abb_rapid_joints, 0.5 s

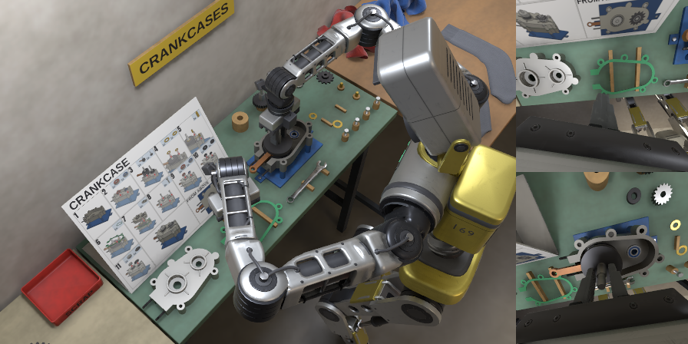R joints 98 19 -97 92 98 -85 83, 443 -35 122, 0 0 -100, -19 -98 0, 24. L joints 113 57 -113 112 100 -82 23, 408 246 131, 0 0 -100, -49 -87 0, 0. Torso joints 381. Base. Camera 40 769 1282, 28 -48 -83, -87 -50 0
T_ROB_R: MoveAbsJ [98.1,19.3,-97.3,92.0,97.6,-85.2,82.9], vmax, fine, tool0;
T_ROB_R: g_MoveTo 24.3;
T_ROB_L: MoveAbsJ [112.6,56.6,-112.9,112.2,100.1,-82.1,22.8], vmax, fine, tool0;
T_ROB_L: g_MoveTo 0.0;
Set_torso [381.0];
Set_base [0.0,0.0,0.0];

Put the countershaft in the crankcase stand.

T_ROB_R: MoveAbsJ [103.6,21.0,-94.1,87.7,102.7,-91.3,77.4], vmax, fine, tool0;
T_ROB_L: MoveAbsJ [112.5,56.5,-113.0,112.1,100.1,-82.1,22.9], vmax, fine, tool0;
Set_base [-0.2,0.0,0.0];
